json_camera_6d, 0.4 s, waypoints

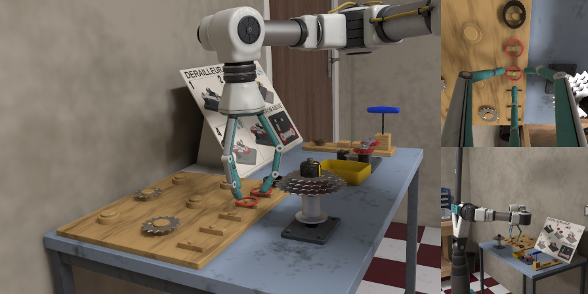R 50 78 833, 7 97 23, 49 17 -86, 50, tips 0 -32 200, 27 16 200, -27 16 199. Camera 322, -7 -97 -23
{"arm": {"position": [0.050, 0.078, 0.833], "rotation": [0.871, -0.173, 0.461, 0.487, 0.169, -0.857], "gripper": 0.050, "thumb": [0.000, -0.032, 0.200], "index": [0.027, 0.016, 0.200], "middle": [-0.027, 0.016, 0.199]}}

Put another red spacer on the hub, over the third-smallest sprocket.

{"arm": {"position": [0.051, 0.100, 0.838], "rotation": [0.871, -0.172, 0.460, 0.487, 0.169, -0.857], "gripper": 0.050, "thumb": [0.000, -0.032, 0.200], "index": [0.027, 0.015, 0.200], "middle": [-0.028, 0.016, 0.200]}}
